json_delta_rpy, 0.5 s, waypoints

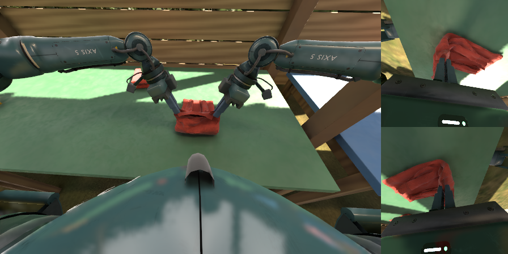R 426 -73 115, -11 40 -91, -99 2 12, 4. L 434 71 117, -12 -41 -91, 99 -1 -13, 4. Base. Head 3 52. Camera 105 4 434, 62 3 -78, 5 -100 0

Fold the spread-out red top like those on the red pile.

{"right": {"position": {"x": 16.6, "y": -1.2, "z": 4.6}, "rotation": {"roll": -0.1, "pitch": 1.8, "yaw": 0.0}, "grip": 0.01}, "left": {"position": {"x": 16.1, "y": -0.9, "z": 3.4}, "rotation": {"roll": -0.1, "pitch": 2.3, "yaw": 0.0}, "grip": 0.01}, "base": {"forward": 0.5, "left": 0.0, "turn_left": 0.0}}
